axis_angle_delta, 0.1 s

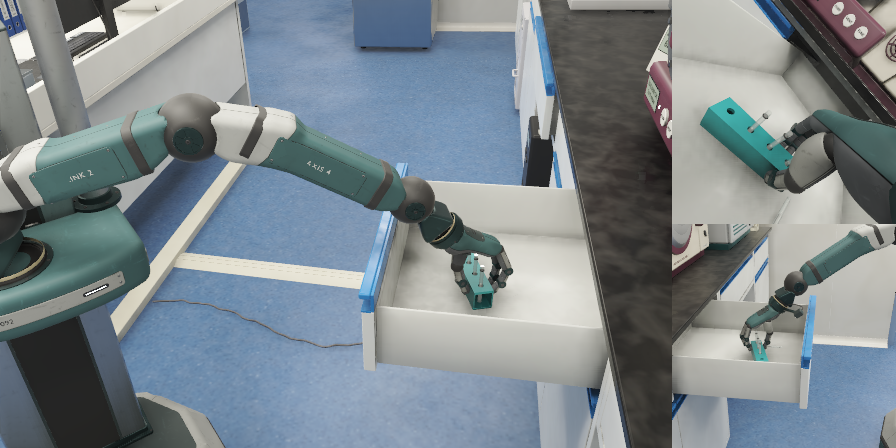R 404 696 35, 6 6 -100, 42 90 8, 32, tips 15 22 125, 21 70 126, 4 70 126. Camera 1037 31 749, -72 43 -54, 54 84 -5

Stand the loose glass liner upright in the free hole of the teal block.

position: 0.1 0.0 0.0; rotation: -0.46 -0.63 -0.63 0.1; gripper: 1.8; thumb: 0.0 0.3 -0.1; index: 0.0 -0.2 0.0; middle: 0.0 0.0 0.0
